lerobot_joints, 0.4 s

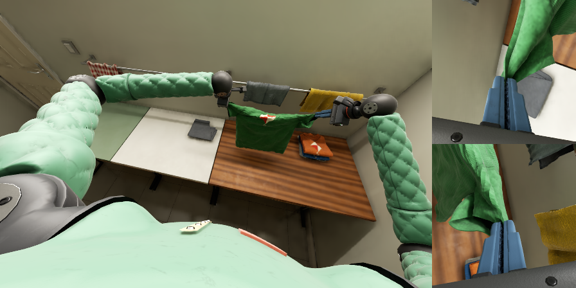R joints 20 43 -9 115 62 -78 -70, 763 -342 412, 52 45 -73, 81 1 58, 2. L joints 73 44 -83 120 43 -81 -13, 760 114 413, 58 -2 -81, -81 -1 -58, 2. Torso joints 927. Base. Camera 134 16 896, 57 14 -81, 24 -97 0
{"right_j1.pos": 20.0, "right_j2.pos": 43.3, "right_j3.pos": -8.8, "right_j4.pos": 115.5, "right_j5.pos": 62.3, "right_j6.pos": -78.1, "right_j7.pos": -70.3, "right_grip.pos": 2, "left_j1.pos": 73.3, "left_j2.pos": 44.3, "left_j3.pos": -83.3, "left_j4.pos": 120.5, "left_j5.pos": 42.6, "left_j6.pos": -81.3, "left_j7.pos": -12.6, "left_grip.pos": 2, "t1.pos": 926.5, "forward.pos": 0.0, "left.pos": 0.0, "turn_left.pos": 0.0}

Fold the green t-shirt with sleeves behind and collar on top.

{"right_j1.pos": 24.1, "right_j2.pos": 40.4, "right_j3.pos": -12.1, "right_j4.pos": 108.9, "right_j5.pos": 59.8, "right_j6.pos": -75.6, "right_j7.pos": -73.5, "right_grip.pos": 2, "left_j1.pos": 73.0, "left_j2.pos": 43.0, "left_j3.pos": -83.8, "left_j4.pos": 113.9, "left_j5.pos": 41.1, "left_j6.pos": -76.5, "left_j7.pos": -15.5, "left_grip.pos": 0, "t1.pos": 927.8, "forward.pos": 0.0, "left.pos": 0.0, "turn_left.pos": 0.0}
